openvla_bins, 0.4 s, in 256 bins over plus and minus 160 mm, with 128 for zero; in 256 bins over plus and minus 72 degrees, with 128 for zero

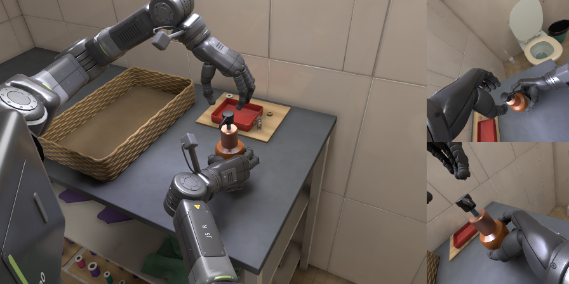R 40 33 879, -4 -24 97, 99 -10 2, 64, tips 16 9 124, 24 88 125, 7 89 125, -10 40 63, -21 39 57. L 27 -89 782, 7 77 63, -95 -15 29, 48, tips 15 -15 124, 21 -78 125, 4 -79 125, -12 -79 122, -28 -81 109. Base. Camera 1472, -7 -78 -63

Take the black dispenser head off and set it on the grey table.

128 130 129 128 128 128 131 129 130 127 128 126 127 127 126 127 128 128 126 128 128 126 129 128 129 128 128 128 127 128 128 128 128 128 128 128 128 128 128 128 128 128 128 128 128 128 128
